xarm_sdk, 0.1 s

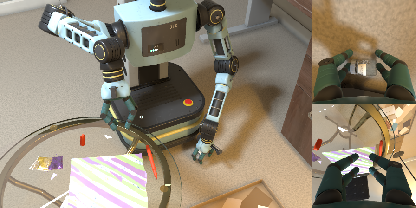R 556 -341 701, 47 -6 -88, 35 93 12, 22, tips 19 -19 131, 19 19 131, -19 19 131, -19 -19 131. L 305 128 27, -8 -3 -100, 39 -92 0, 48, tips 19 32 131, 19 -32 131, -19 -38 131, -19 37 131. Camera 1339 -566 1550, -66 29 -69, 40 92 0
right.set_servo_cartesian([556.1, -341.0, 700.7, 172.3, 27.0, 155.6])
right.set_gripper_position(170)
right.move_thumb(18.8, -19.1, 131.1)
right.move_index(18.6, 19.4, 131.1)
right.move_middle(-18.6, 19.4, 131.0)
right.move_ring(-18.6, -19.4, 131.1)
left.set_servo_cartesian([305.2, 127.7, 27.2, 179.9, 4.9, 22.7])
left.set_gripper_position(367)
left.move_thumb(18.6, 32.4, 131.3)
left.move_index(18.6, -32.1, 130.6)
left.move_middle(-18.6, -37.6, 131.4)
left.move_ring(-18.6, 37.5, 131.5)

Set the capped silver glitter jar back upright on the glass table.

right.set_servo_cartesian([556.2, -341.0, 700.7, 172.3, 27.0, 155.6])
right.set_gripper_position(169)
right.move_thumb(18.8, -19.3, 131.1)
right.move_index(18.6, 19.2, 131.5)
right.move_middle(-18.6, 19.1, 131.1)
right.move_ring(-18.6, -19.2, 131.4)
left.set_servo_cartesian([305.1, 127.8, 27.2, 179.9, 4.9, 22.7])
left.set_gripper_position(372)
left.move_thumb(18.6, 32.6, 131.3)
left.move_index(18.6, -32.5, 130.7)
left.move_middle(-18.6, -22.6, 129.4)
left.move_ring(-18.6, 21.5, 129.4)
